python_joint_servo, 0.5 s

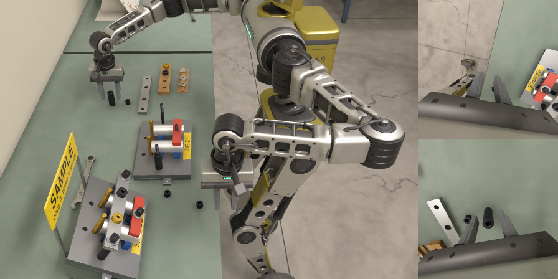R joints 78 30 -93 64 -96 78 -50, 553 -212 43, 0 -1 -100, 100 -9 0, 44. L joints 87 112 -86 127 92 -91 -81, 240 450 173, 0 0 -100, 100 -10 0, 26. Torso joints 437. Base. Camera 355 1099 924, -9 -76 -65, -99 12 0
right.servo_j([1.363, 0.525, -1.618, 1.116, -1.672, 1.364, -0.869])
right.gripper.move(0.044)
left.servo_j([1.522, 1.960, -1.495, 2.221, 1.603, -1.582, -1.408])
left.gripper.move(0.026)
torso.move(0.437)
base.move(0.000, 0.000, 0.000)

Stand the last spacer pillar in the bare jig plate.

right.servo_j([1.362, 0.525, -1.618, 1.117, -1.673, 1.361, -0.868])
right.gripper.move(0.000)
